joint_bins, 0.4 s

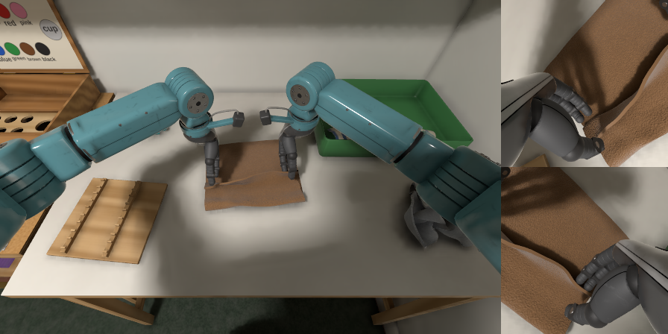R joints 72 16 -63 74 56 -96 43, 530 -95 47, -55 -5 -83, 83 8 -55, 32, tips 15 23 124, 21 70 126, 4 71 126. L joints 75 20 -71 80 62 -93 59, 513 92 47, -55 -5 -83, -83 -7 55, 36, tips 15 -22 124, 21 -73 126, 4 -73 125. Torso joints 251. Base. Head 0 52. Camera 167 0 519, 62 0 -78, 0 -100 0

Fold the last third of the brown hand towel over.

128 129 127 133 125 129 130 106 128 128 128 128 128 128 128 128 128 129 130 125 132 127 131 131 106 128 128 128 128 128 128 128 128 128 128 128 128 128 128 128
